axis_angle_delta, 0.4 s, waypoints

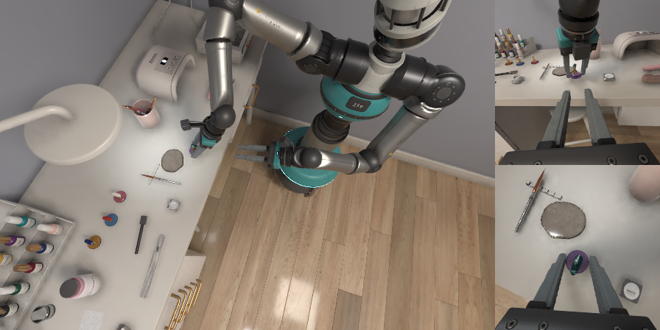R 334 -475 24, 18 -44 -88, -94 -35 -1, 39. L 309 -316 60, 12 -96 -24, -99 -12 -1, 23. Camera 625 -229 785, -36 -6 -93, -30 95 5

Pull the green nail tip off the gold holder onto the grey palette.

right position: -1.0 4.1 -0.2; rotation: -0.01 -0.01 1.00 16.2; gripper: 3.4
left position: 0.0 0.0 0.0
